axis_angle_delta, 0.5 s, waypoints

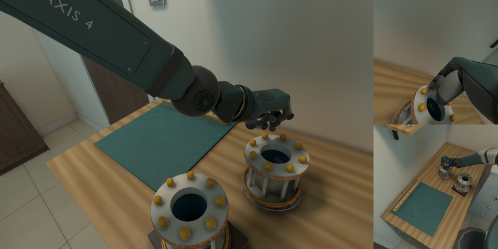R 740 -186 154, 37 -5 -93, 86 -35 37, 0, tips 21 44 80, 17 46 124, 6 44 74. Base. Camera 403 -362 425, 44 70 -57, 79 -61 -13

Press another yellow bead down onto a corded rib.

position: -0.9 1.1 -0.3; rotation: 0.08 0.40 0.92 0.2; thumb: 0.0 0.0 0.0; index: 0.0 0.2 0.0; middle: 0.0 0.0 0.1
base: 0.0 0.0 0.0
